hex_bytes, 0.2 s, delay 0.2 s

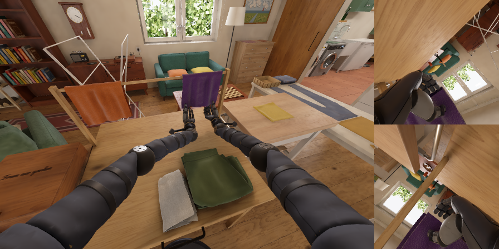R 167 458 726, -13 -59 80, -10 81 58, 40, tips 15 19 124, 21 74 125, 4 74 125, -12 75 122, -28 77 109. L -11 448 674, -6 -59 81, 4 -81 -58, 39, tips 15 -20 124, 21 -74 125, 4 -75 125, -12 -75 121, -27 -77 109. Base. Head 0 41. Camera 1438, 0 66 75, 100 0 0

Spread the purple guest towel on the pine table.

8007D58258008008009458008008008008008008008008008008008008008008007FF82E81C800800800970800800800800800800800800800800800800800800800800800800800800
